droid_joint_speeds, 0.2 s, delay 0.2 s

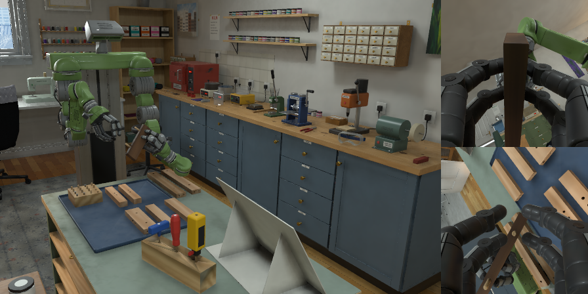R joints 5 -12 73 90 148 146 -87, 536 -133 304, 58 37 -73, -52 -52 -68, 15, tips 19 -16 146, 18 16 146, -18 16 146, -18 -16 146. L joints 0 23 0 65 -92 127 104, 505 17 279, -18 -71 68, -86 -22 -46, 12, tips 18 14 145, 18 -14 144, -18 -15 145, -18 14 145. Torso joints 681. Base. Camera 2185 -687 747, -80 54 -28, 56 83 2

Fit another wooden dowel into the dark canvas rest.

[0.00, 0.00, 0.00, 0.00, 0.00, 0.00, 0.00, 0.88, 0.000, 0.000, 0.000, 0.000, 0.000, 0.000, 0.000, 0.000, 0.000, 0.000, 0.000, 0.000, 0.00, 0.00, 0.00, 0.00, 0.00, 0.00, 0.00, 1.00, 0.000, 0.000, 0.000, 0.000, 0.000, 0.000, 0.000, 0.000, 0.000, 0.000, 0.000, 0.000, 0.000, -0.019, 0.110, -0.14]
